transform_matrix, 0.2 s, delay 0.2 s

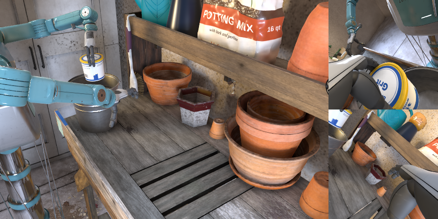R 410 -357 342, 30 15 -94, 84 42 34, 96, tips 15 -33 110, 21 126 110, 4 126 112. L 468 112 399, 2 3 -100, 36 93 4, 96, tips 15 16 121, 21 -113 119, 4 -108 125. Camera -5 -1281 915, 47 73 -49, 84 -55 -1
right matrix: -0.446 0.842 0.303 0.410 0.895 0.420 0.151 -0.357 0.000 0.338 -0.941 0.342; gripper: 0.096; thumb: 0.015 -0.033 0.110; index: 0.021 0.126 0.110; middle: 0.004 0.126 0.112
left matrix: -0.931 0.365 0.021 0.468 0.365 0.930 0.030 0.112 -0.008 0.036 -0.999 0.399; gripper: 0.096; thumb: 0.015 0.016 0.121; index: 0.021 -0.113 0.119; middle: 0.004 -0.108 0.125

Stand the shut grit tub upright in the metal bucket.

right matrix: -0.446 0.842 0.303 0.410 0.895 0.420 0.150 -0.357 -0.001 0.338 -0.941 0.342; thumb: 0.015 -0.033 0.109; index: 0.021 0.125 0.111
left matrix: -0.911 0.413 0.024 0.477 0.413 0.910 0.038 0.141 -0.006 0.044 -0.999 0.400; thumb: 0.013 0.003 0.124; index: 0.021 -0.103 0.123; middle: 0.005 -0.096 0.126
